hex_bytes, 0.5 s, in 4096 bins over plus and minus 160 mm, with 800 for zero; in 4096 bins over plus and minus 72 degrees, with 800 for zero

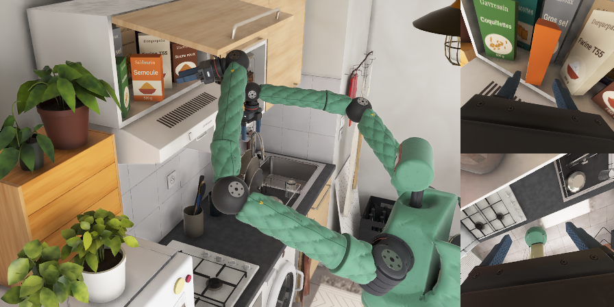R 96 894 2104, 0 100 0, 59 0 81, 110. L -178 488 1668, -97 26 2, 2 0 100, 64. Camera 1524, 0 43 90, 100 0 0

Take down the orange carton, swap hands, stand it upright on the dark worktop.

8057F88028008008010008817F9BFE7F480B8096A9
